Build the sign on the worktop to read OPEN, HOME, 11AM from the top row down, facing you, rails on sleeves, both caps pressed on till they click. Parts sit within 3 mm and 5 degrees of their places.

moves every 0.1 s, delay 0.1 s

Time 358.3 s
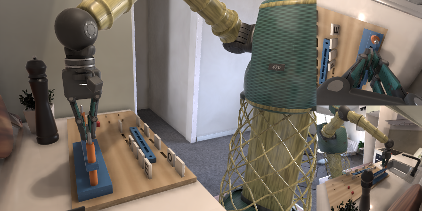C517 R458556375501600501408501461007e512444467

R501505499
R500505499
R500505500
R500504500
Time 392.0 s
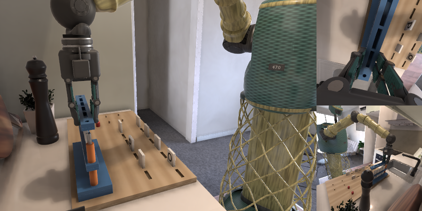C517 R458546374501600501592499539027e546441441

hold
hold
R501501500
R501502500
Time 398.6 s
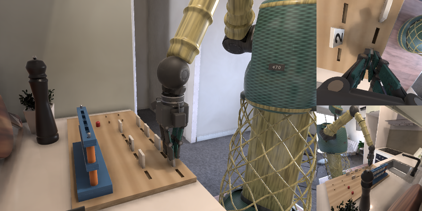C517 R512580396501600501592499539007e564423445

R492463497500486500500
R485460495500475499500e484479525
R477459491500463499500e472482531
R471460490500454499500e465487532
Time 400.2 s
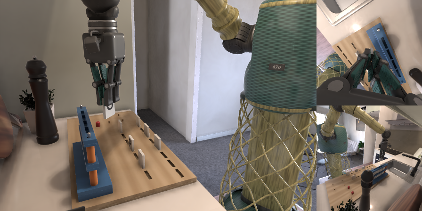C517 R468536378501600501402501520007e512432479

R477506490499458500500
R483510492500467501500
R490511495500480501500
R497509498500491500500
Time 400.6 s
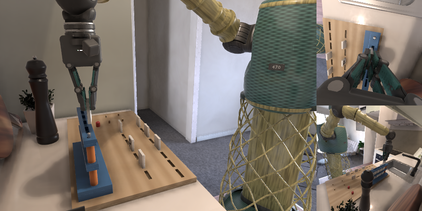C517 R458539375501600501406502465007e506442477

R500505500
hold
hold
hold
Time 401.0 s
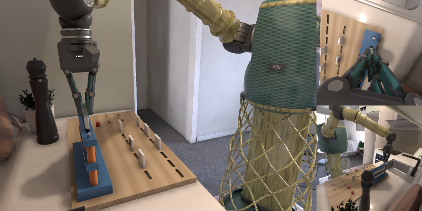C517 R458541375501600501408502461007e506443477

hold
hold
R502500499
hold
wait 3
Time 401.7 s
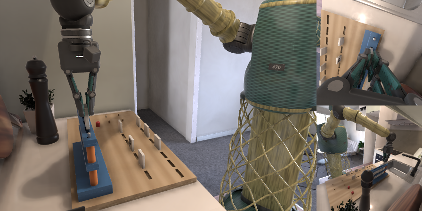C517 R458541374501600501408502461007e506443477

R500502500
R500504499
R501506499
R501506499
R500506500
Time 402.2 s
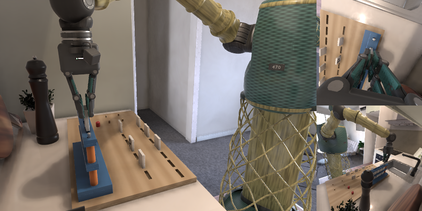C517 R458543374501600501408502461007e506444476

R500506500
R501508500
R501508500
hold
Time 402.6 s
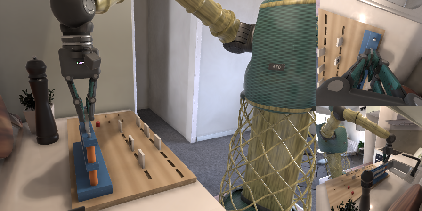C517 R458545374501600501408502461007e505445476

R501501500
hold
hold
hold
R500501500500501500516
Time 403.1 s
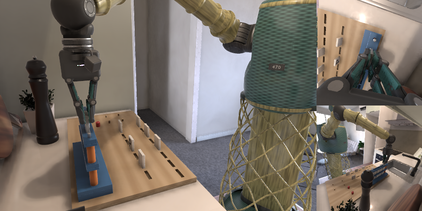C517 R458545374501600501408502461007e505445476

Re497503501
hold
hold
R501498500
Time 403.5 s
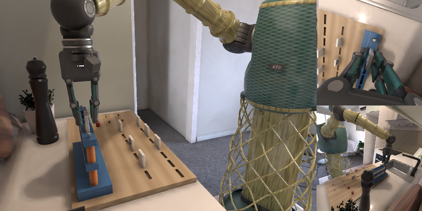C517 R458546374502600501408502462023e505446476

R501495499
R501490500
R502483501
R505480504
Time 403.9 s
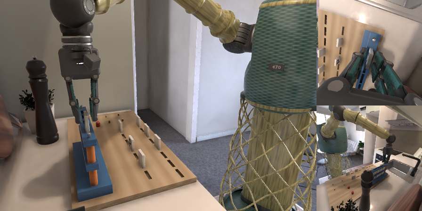C517 R458543374501600501408502462023e505443477

R513486511
R522495520
R531502530
R534509538500499500500e499473534
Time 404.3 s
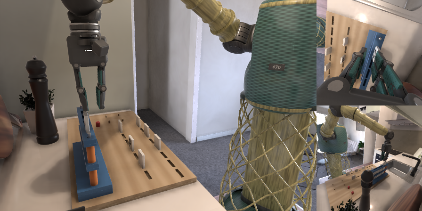C517 R465538380501600501408501462023e507433485

R532519545e497478536
R523529550e494485535
R512536554e491493534
R505538552e489498531
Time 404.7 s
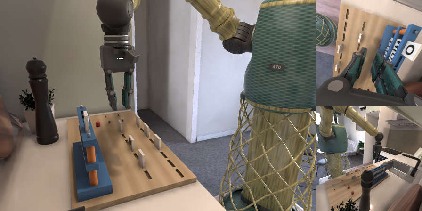C517 R477547400501600501408501461023e505426500

R505538545e490502523
R506537533e492505512
R505538519e493510499
R503536508e493513491
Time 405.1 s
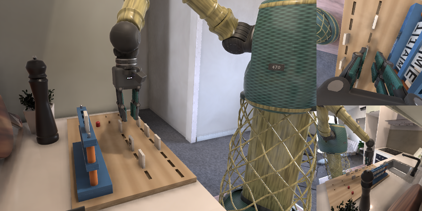C517 R479563417501600500408501461023e501428506

R502532502e494514488
R501525500e496512490
R500515500
R501506500
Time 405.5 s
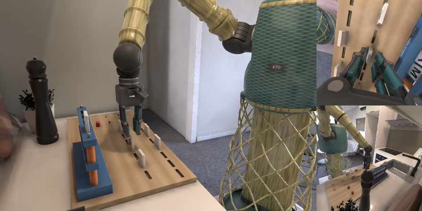C517 R480575418502600501408502461023e499433502

R501501500
hold
hold
R500504500
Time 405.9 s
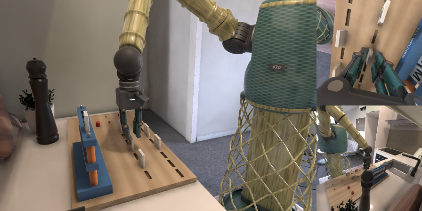C517 R480576419501600501408502461023e499434502

R500508500
R500512499
R500513499
R501511500
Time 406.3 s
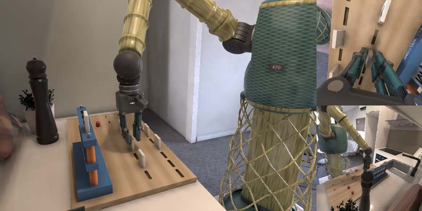C517 R480580418501600501408502461023e498436500

R501507500
R501503500
hold
R500500500499500500477
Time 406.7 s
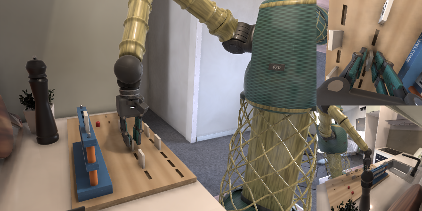C517 R480582418501600501408502461023e498437499

hold
hold
hold
hold
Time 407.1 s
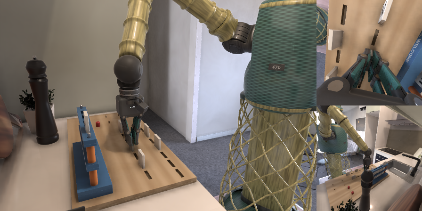C517 R480582418502600500408501461007e498437499

hold
R501498500
R501493500
R501483500
R500473500501501500500
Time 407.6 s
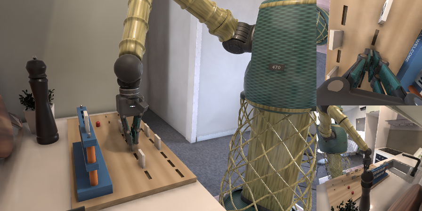C517 R480580418501600500408501461007e498435501

R499465498501504500500e507483512
R498461495500510500500e510480510
R495460490500522500500e515478501
R493460485501534500500e520477491
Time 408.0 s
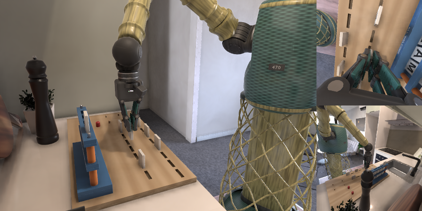C517 R479565417501600500404501471007e503426504

R493460480501543500500e526477483
R495461478500547500500e530477479
R495460477500549501500e532478476
R495461478501549501500
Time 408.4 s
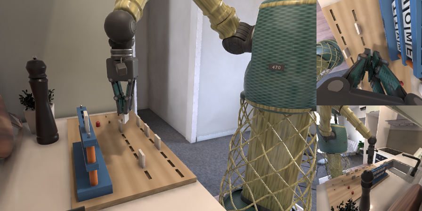C517 R476548409502600500406501535007e515416496

R492469479500549500500
R488478480500549500500
R485488482500548500500
R484496483500549500500e517505469
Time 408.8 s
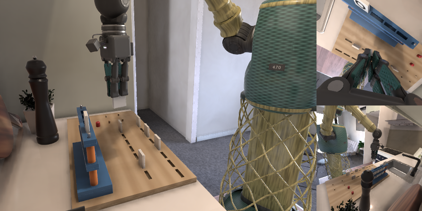C517 R471536400502600501454500589007e527413483

R483500484500549501500e515509469
R482501486500549501500
R482501486500549501500
R482501486500548500500
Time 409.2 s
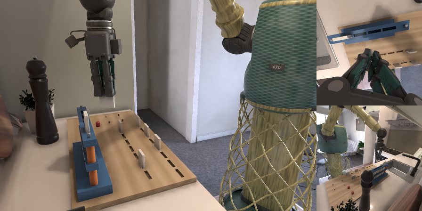C517 R464536393502600501525499597007e533418470

R482500486500548500500
R483502487500546501500
R486507489500539501500
R489512492500529501500
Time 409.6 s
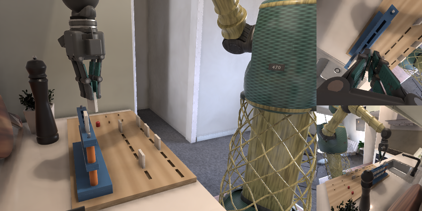C517 R456536388502600501581498558007e537426458

R493513496500517500500
R497510499500508500500
hold
hold
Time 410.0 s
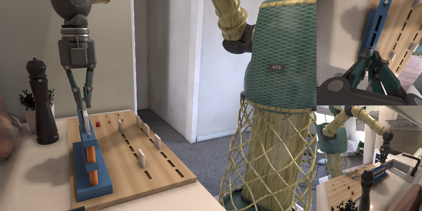C517 R453541386502600501592498539007e536430455

R501499499
hold
R500501500
R501503500499500501500
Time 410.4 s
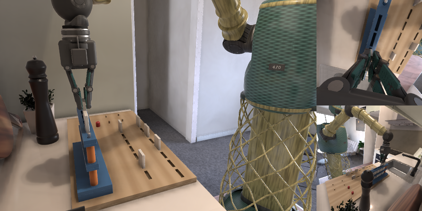C517 R453541386502600501592498539007e536430455

R501504499
R501505499499500501500
R500506500
R500506500
